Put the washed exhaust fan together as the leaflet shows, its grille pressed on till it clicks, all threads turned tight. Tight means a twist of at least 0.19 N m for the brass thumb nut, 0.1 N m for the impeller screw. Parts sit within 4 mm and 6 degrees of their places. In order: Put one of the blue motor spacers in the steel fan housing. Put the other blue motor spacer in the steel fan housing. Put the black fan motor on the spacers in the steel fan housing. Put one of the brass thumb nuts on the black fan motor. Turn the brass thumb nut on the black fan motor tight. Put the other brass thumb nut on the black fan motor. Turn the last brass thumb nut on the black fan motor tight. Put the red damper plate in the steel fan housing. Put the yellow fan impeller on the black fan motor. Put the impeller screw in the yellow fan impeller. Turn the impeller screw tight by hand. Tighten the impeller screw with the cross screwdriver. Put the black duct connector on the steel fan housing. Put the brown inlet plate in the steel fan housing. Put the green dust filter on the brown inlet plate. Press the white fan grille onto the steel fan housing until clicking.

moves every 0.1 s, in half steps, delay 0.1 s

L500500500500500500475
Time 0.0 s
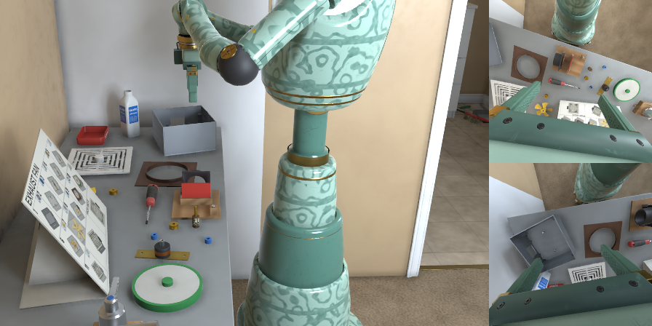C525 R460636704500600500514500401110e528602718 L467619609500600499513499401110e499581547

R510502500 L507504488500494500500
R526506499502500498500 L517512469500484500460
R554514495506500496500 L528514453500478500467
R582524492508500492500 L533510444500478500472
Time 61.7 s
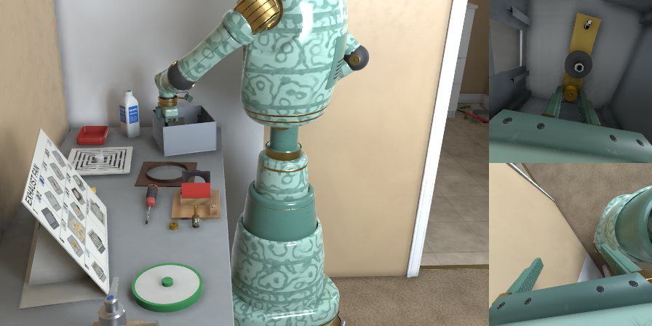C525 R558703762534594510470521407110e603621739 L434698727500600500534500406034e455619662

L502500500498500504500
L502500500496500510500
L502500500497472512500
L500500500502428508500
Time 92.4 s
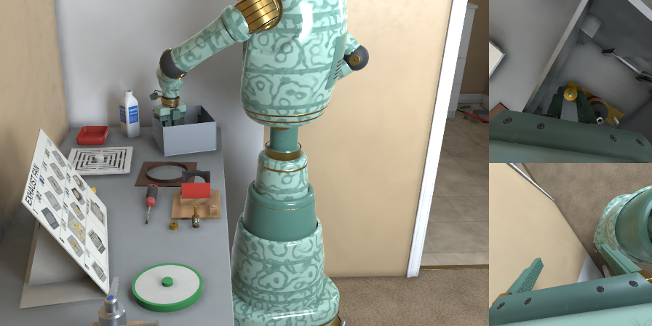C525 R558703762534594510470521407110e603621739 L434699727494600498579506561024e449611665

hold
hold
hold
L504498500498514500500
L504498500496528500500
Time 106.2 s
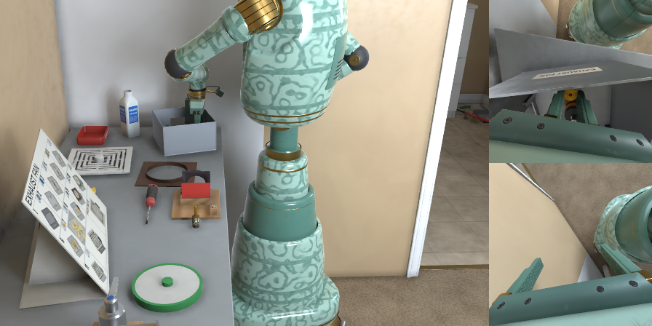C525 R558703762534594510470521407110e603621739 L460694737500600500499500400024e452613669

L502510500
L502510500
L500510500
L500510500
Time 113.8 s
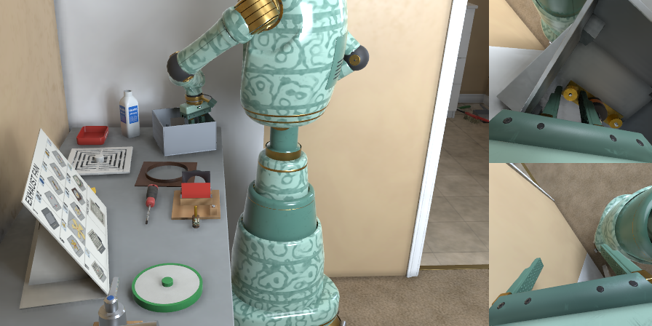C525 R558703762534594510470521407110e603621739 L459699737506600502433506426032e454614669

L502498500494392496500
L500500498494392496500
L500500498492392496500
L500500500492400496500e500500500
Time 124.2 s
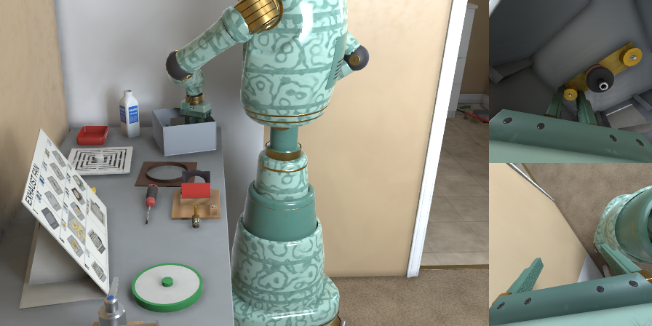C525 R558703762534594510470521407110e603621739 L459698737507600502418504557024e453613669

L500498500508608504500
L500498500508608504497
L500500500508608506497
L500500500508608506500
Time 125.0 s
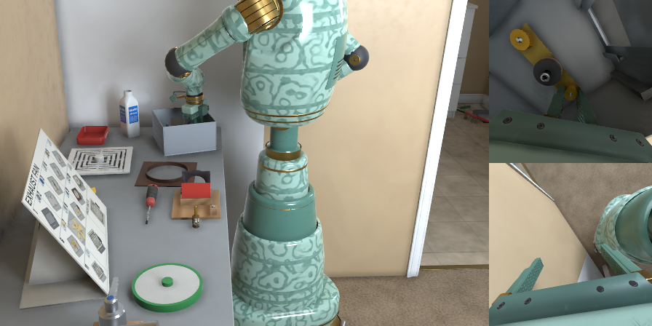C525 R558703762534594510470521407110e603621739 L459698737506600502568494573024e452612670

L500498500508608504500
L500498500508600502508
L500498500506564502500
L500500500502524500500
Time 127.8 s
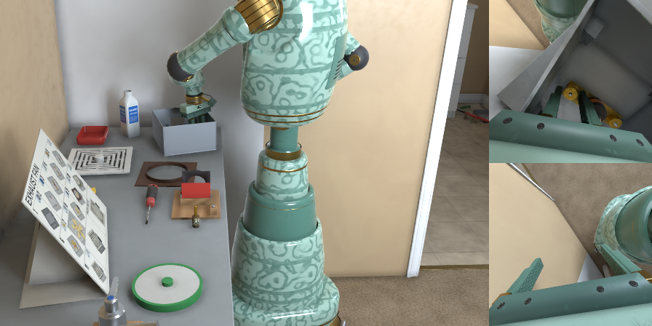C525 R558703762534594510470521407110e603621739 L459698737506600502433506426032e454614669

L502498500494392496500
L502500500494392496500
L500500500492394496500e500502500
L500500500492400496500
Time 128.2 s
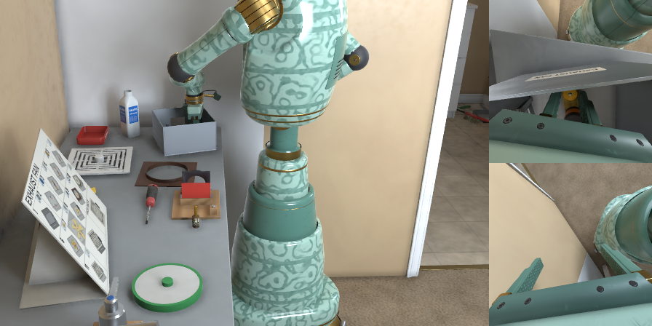C525 R558703762534594510470521407110e603621739 L460698737507600502507502400032e454615669

L500500500496436498500
L500500500
hold
L500498500500500500489
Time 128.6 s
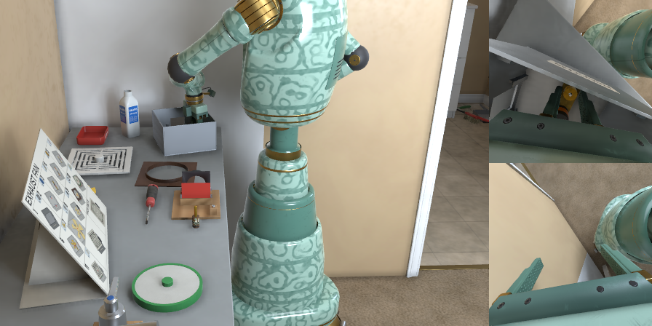C525 R558703762534594510470521407110e603621739 L459698737507600502552498415032e454616669

hold
hold
hold
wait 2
L500500500504544502500
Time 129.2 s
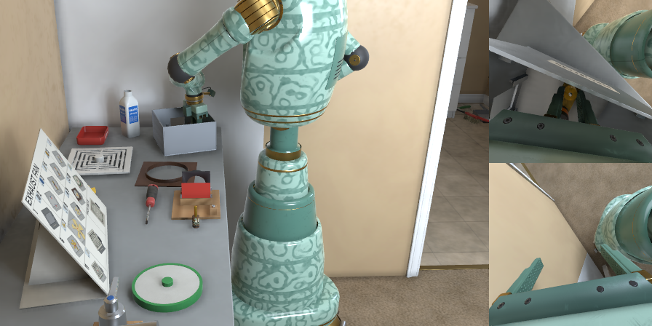C525 R558703762534594510470521407110e603621739 L459698737507600502552498415024e454616669

L500500500506590504500
L500500500508608504500
L500500500508608504500
L500500500508606504500e494490502
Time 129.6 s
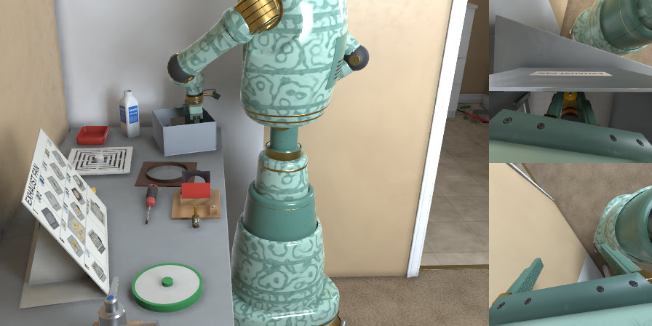C525 R558703762534594510470521407110e603621739 L459698737507600502503502400024e454615669

L500498500508608504500
L500498500508610504500
L500498500508608504500
L500498500508606504500
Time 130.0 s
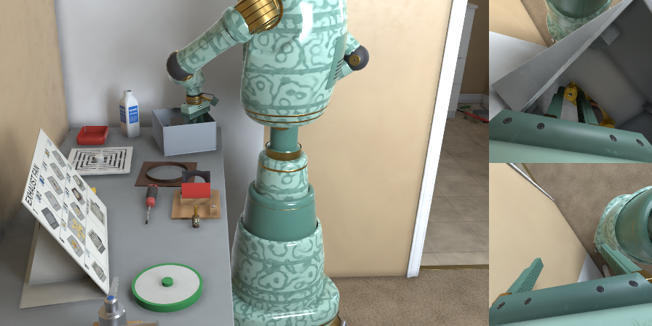C525 R558703762534594510470521407110e603621739 L459698737506600502430506429024e454614669

L500498500508608504500
L500498500508610504500
L500498500506608504500
L500498500506608504500e496492504
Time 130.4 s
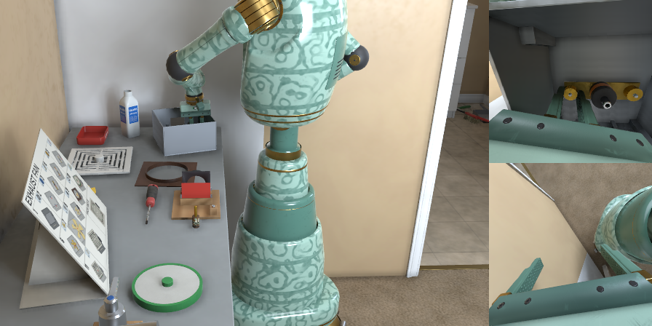C525 R558703762534594510470521407110e603621739 L459698737507600503400507501024e453614669

L500498500508608504500
L500500500508608504500
L500500500508608504500
L500500500508608506500
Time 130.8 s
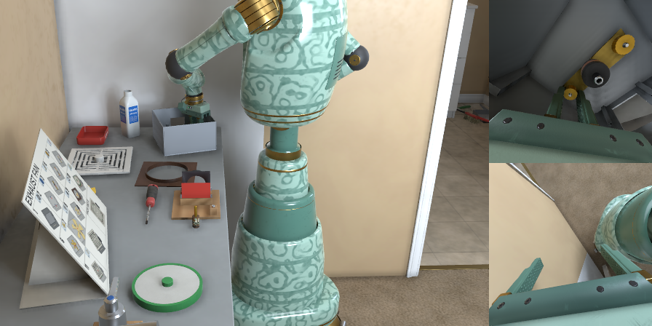C525 R558703762534594510470521407110e603621739 L459698737507600502431503573024e453613670

L500498500508608506500
L500498500508608504500e496492502
L500498500508608504500
L502498500508608504500
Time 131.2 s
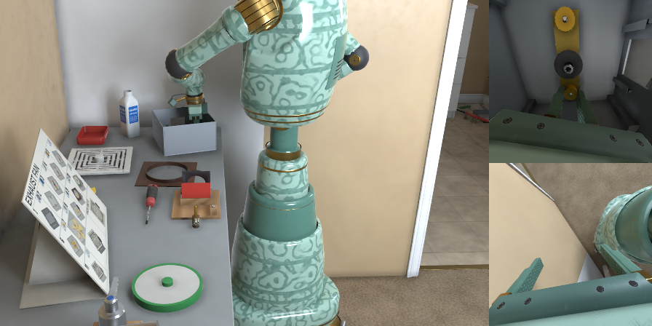C525 R558703762534594510470521407110e603621739 L459698737506600502504497600024e452612670

L502498500508608504500
L502500500508610504500
L502500500508608504500
L500500500508608502500
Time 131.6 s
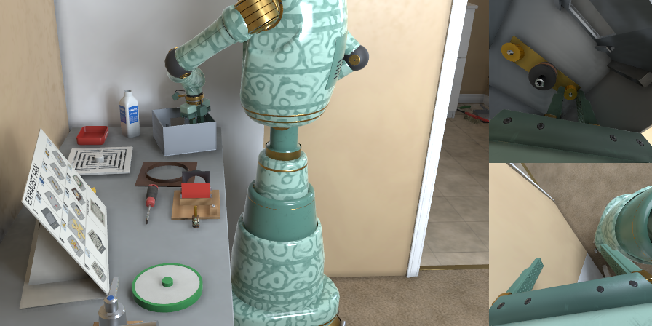C525 R558703762534594510470521407110e603621739 L459698737506600502575494566024e452612670

L500500500508600502508e496494502
L500498500506564502500
hold
L500500498500504500500
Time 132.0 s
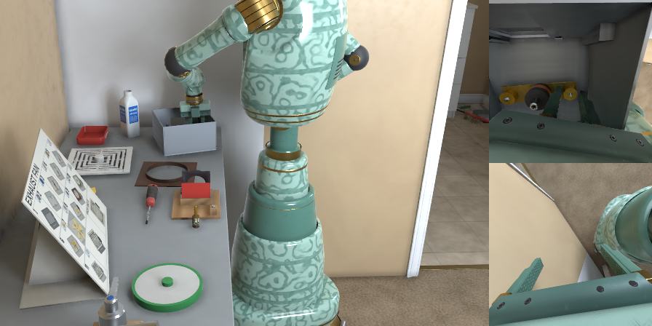C525 R558703762534594510470521407110e603621739 L459698737507600503600493505032e452611671

L500500498498492500500
L500500500496454498500
L500500500494416496500
L500500500494396496500
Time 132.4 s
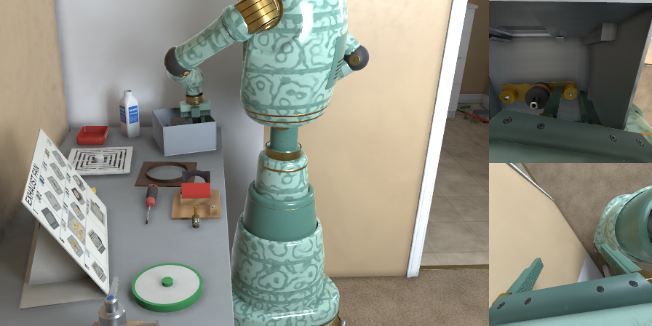C525 R558703762534594510470521407110e603621739 L459698737507600502598493517032e452611671

L500498500494392496500
L502498500492392496500
L502500500492392496500e500498502
L500500500492392496500
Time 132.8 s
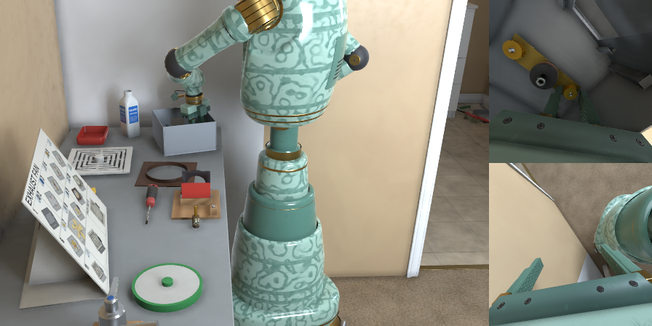C525 R558703762534594510470521407110e603621739 L460698737507600503549494587032e452612670

L500498500492392496500
L500500500492394496500
L500500500492392496500
L500500500492392496500
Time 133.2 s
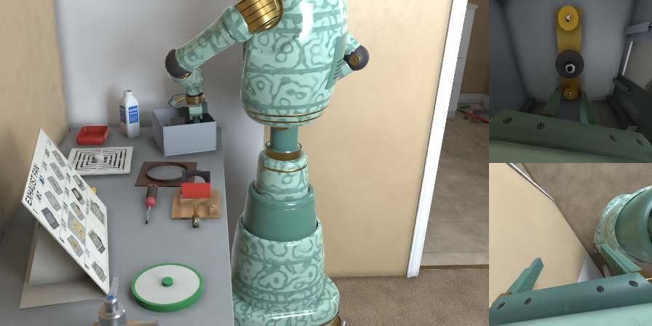C525 R558703762534594510470521407110e603621739 L459698737507600503481499598032e453612670

L500500500492394496500e498498500
L500500498492392496500
L500498500492392496500
L500498500492392496500
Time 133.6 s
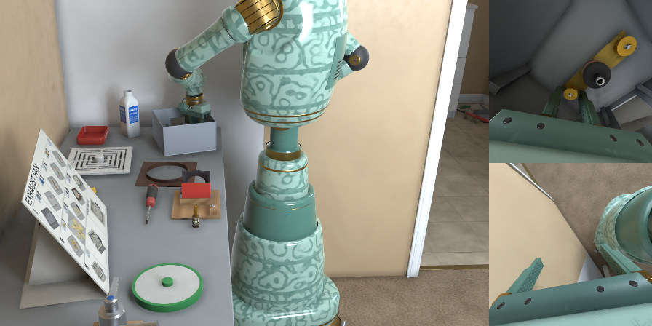C525 R558703762534594510470521407110e603621739 L459698737506600502416504554032e453613670

L500498500492392496500
L500500498492392496500
L500500500494392496500
L500500500494392496500e500500500
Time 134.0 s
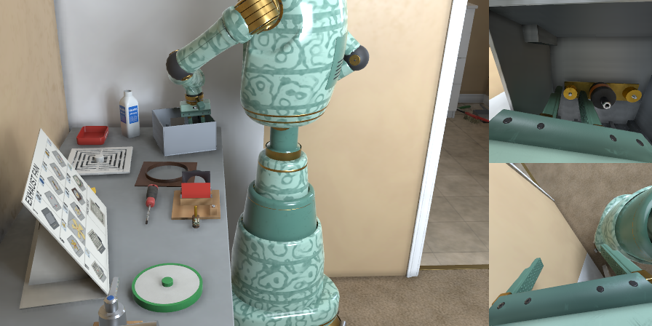C525 R558703762534594510470521407110e603621739 L459698737507600502406507467032e454614669

L500500500492392496500
L500498500492392496500
L502500500492394496500
L500500500492394496500
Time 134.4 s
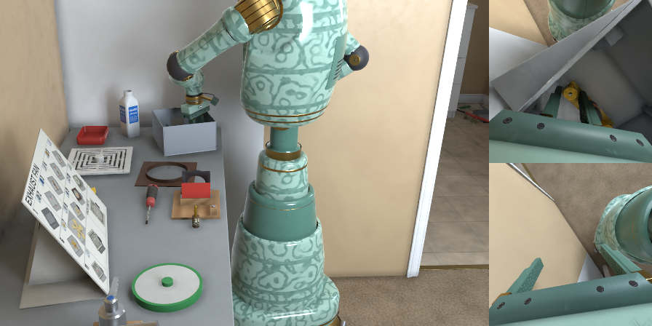C525 R558703762534594510470521407110e603621739 L459698737507600502449505414032e454614669

L500500500492392496500
L500498500494392496500e498500498
L500500498494400498500
L500500498496436498500
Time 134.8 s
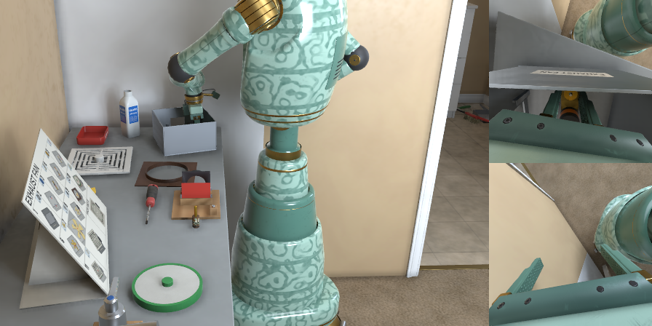C525 R558703762534594510470521407110e603621739 L459698737507600502526500404032e454615669

hold
L500498500500496500500
L500498500500500500489
hold
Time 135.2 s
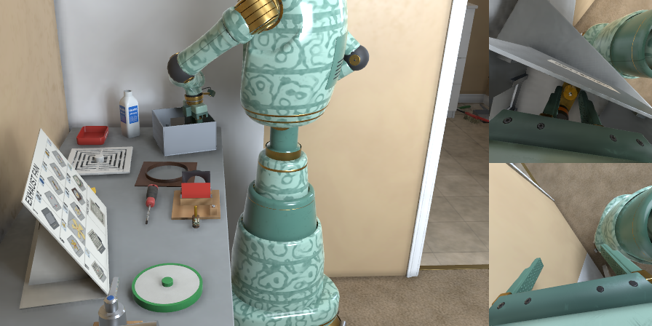C525 R558703762534594510470521407110e603621739 L459698737507600502553498415032e454615669

L500500500
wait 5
L500502500
hold
hold
L500502500502544502500
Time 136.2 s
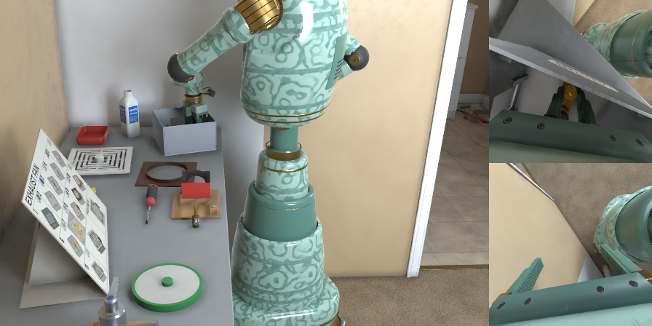C525 R558703762534594510470521407110e603621739 L459698737507600502552498415024e454615669

L500502500506590504500
L500502500508608504500
L502502500508610504500
L502502500508608504500
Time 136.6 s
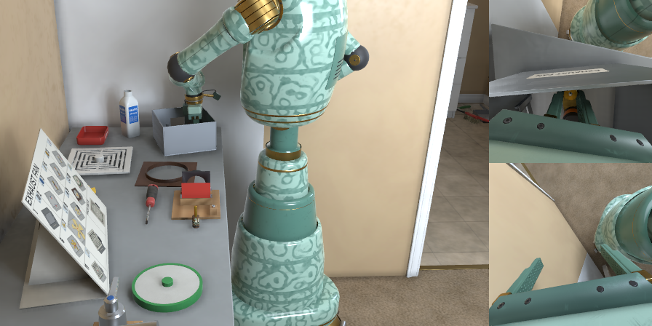C525 R558703762534594510470521407110e603621739 L459698737507600502493502400024e454615669

L502500500508608504500e496492504
L500500500508608504500
L500500500508610504500
L500500500508608504500
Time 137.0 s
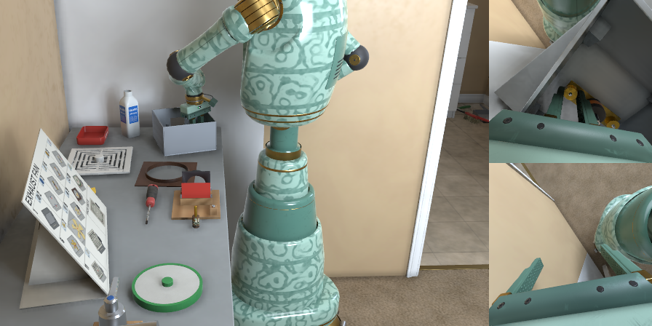C525 R558703762534594510470521407110e603621739 L459698737506600502417506445024e454614669

L500500500506608504500
L500500500506608504500
L500500500508610504500
L500500500508608504500e494494500
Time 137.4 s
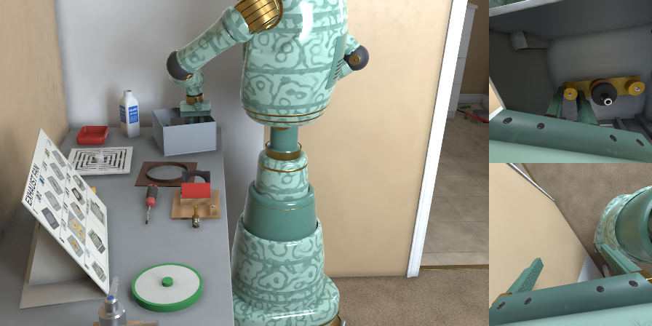C525 R558703762534594510470521407110e603621739 L459698737507600502401506511024e454614670

L500500500508608506500
L500500500508608506500
L500500500508610504500
L500500500508610504500
